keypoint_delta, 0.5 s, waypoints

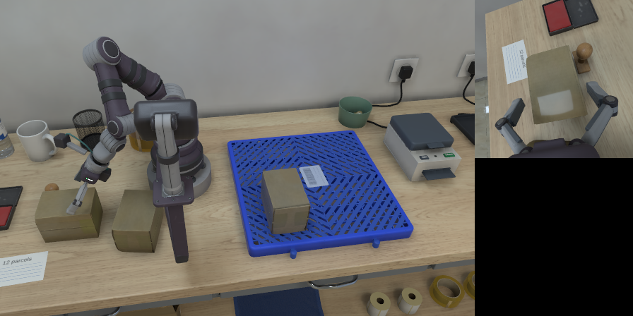R -366 653 620, -61 79 -9, -14 0 99, 92. Camera 757, 0 66 76, 100 -1 0

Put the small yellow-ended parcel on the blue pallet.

R477539496499501500501501501
